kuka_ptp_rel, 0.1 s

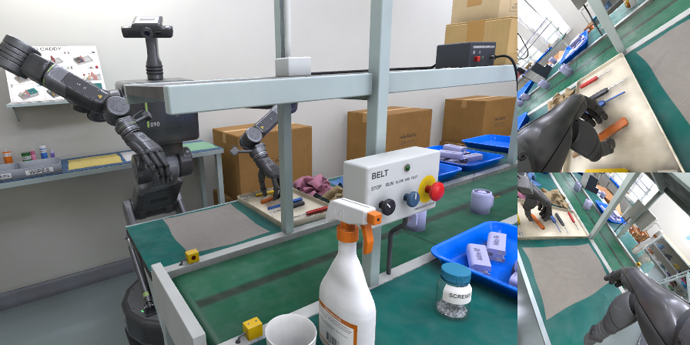R joints -40 137 35 130 61 -32 69, 419 -148 175, 0 0 -100, 86 50 0, 96, tips 15 -12 123, 21 106 124, 4 106 125, -13 107 122, -28 104 102. L joints 89 59 -114 124 30 -68 98, 438 254 30, 0 0 -100, -97 -23 0, 38, tips 15 -21 124, 21 -73 125, 4 -73 125, -12 -74 122, -27 -76 109. Torso joints 246. Base. Camera 1483 -398 461, -83 48 -27, 51 86 -5

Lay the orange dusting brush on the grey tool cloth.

L: PTP_REL {A1 -0.47, A2 -0.15, A3 -0.06, A4 -0.30, A5 -0.48, A6 0.20, A7 0.26}
L: GRIP(37.4)
